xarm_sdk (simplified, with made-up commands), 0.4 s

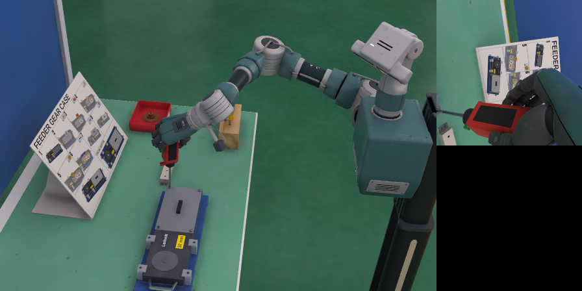R 641 -14 227, 26 -49 -83, 88 48 -1, 36, tips 20 17 125, 20 68 126, 4 69 126, -12 69 121, -28 68 109. Base. Camera 399 1291 1236, 6 -79 -60, -99 -10 3
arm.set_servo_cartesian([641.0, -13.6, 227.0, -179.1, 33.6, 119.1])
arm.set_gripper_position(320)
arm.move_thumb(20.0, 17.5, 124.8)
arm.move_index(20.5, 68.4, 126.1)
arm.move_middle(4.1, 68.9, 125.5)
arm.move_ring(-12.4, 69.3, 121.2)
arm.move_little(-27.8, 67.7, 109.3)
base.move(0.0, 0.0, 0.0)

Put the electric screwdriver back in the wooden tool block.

arm.set_servo_cartesian([638.9, -12.6, 232.4, -179.7, 33.9, 122.7])
arm.set_gripper_position(185)
arm.move_thumb(20.5, 50.6, 114.7)
arm.move_index(19.7, 48.1, 119.7)
arm.move_middle(4.2, 59.1, 122.0)
arm.move_ring(-12.3, 66.5, 120.3)
arm.move_little(-25.7, 64.4, 108.3)
base.move(0.1, 0.1, 0.0)
